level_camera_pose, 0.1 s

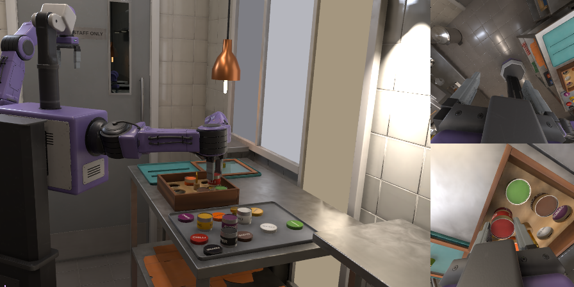R 16 482 1533, 0 100 0, -53 0 -85, 49. L -654 90 1825, 0 100 0, 93 0 -36, 94. Base. Camera 561, 1 22 97, 100 -4 0
R504620633500600500447500415049 L336522706500600500593500464094 B500500500

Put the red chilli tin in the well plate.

R504621633500600500447500415040
